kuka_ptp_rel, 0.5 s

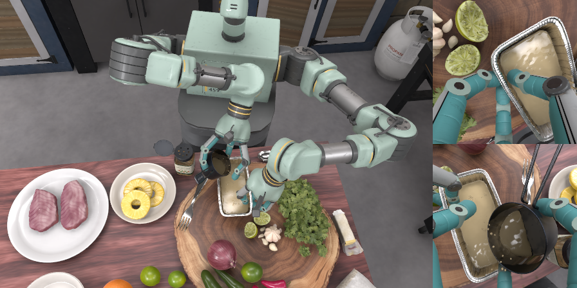R joints 132 2 -97 122 -123 111 30, 406 18 158, 63 -16 -76, -54 -80 -28, 76, tips 0 -45 146, 41 23 147, -41 23 147. L joints 108 37 -90 108 -101 98 -35, 468 104 101, 6 -25 -97, 22 -94 26, 6, tips 0 12 146, 7 -6 146, -9 -8 145. Torso joints 270. Camera 845 38 1019, -51 -5 -86, -12 99 2

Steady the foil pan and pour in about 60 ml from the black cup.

R: PTP_REL {A1 -2.61, A2 1.96, A3 3.47, A4 0.69, A5 -0.76, A6 3.77, A7 16.60}
R: GRIP(61.4)
R: SET_index({index_x -1.0, index_y 0.9, index_z -1.0})
L: GRIP(0.0)
